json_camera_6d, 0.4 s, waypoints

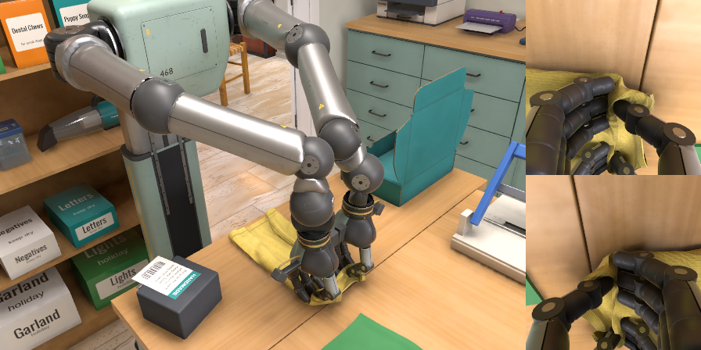R 108 235 917, 11 80 59, -65 -40 65, 0, tips 0 -8 142, 23 9 144, 0 10 145, -23 10 145. L 178 197 968, -3 86 51, 65 40 -65, 2, tips 0 8 141, 23 -8 143, 0 -11 145, -23 -8 144. Base. Camera 706, -7 -85 -52
{"right": {"position": [0.108, 0.235, 0.917], "rotation": [-0.755, 0.456, -0.472, -0.647, -0.397, 0.651], "gripper": 0.000, "thumb": [0.000, -0.008, 0.142], "index": [0.023, 0.009, 0.144], "middle": [0.000, 0.010, 0.145], "ring": [-0.023, 0.010, 0.145]}, "left": {"position": [0.178, 0.197, 0.968], "rotation": [0.760, -0.312, 0.571, 0.650, 0.401, -0.646], "gripper": 0.002, "thumb": [0.000, 0.008, 0.141], "index": [0.023, -0.008, 0.143], "middle": [0.000, -0.011, 0.145], "ring": [-0.023, -0.008, 0.144]}, "base": [0.000, 0.000, 0.000]}

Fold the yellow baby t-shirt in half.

{"right": {"position": [0.106, 0.236, 0.921], "rotation": [-0.754, 0.457, -0.472, -0.648, -0.398, 0.650], "gripper": 0.000, "thumb": [0.000, 0.001, 0.138], "index": [0.023, 0.005, 0.143], "middle": [0.000, 0.006, 0.144], "ring": [-0.023, 0.005, 0.144]}, "left": {"position": [0.175, 0.198, 0.972], "rotation": [0.760, -0.310, 0.571, 0.649, 0.402, -0.646], "gripper": 0.000, "thumb": [0.000, 0.000, 0.138], "index": [0.023, -0.006, 0.143], "middle": [0.000, -0.004, 0.143], "ring": [-0.023, -0.004, 0.143]}, "base": [0.000, 0.000, 0.000]}
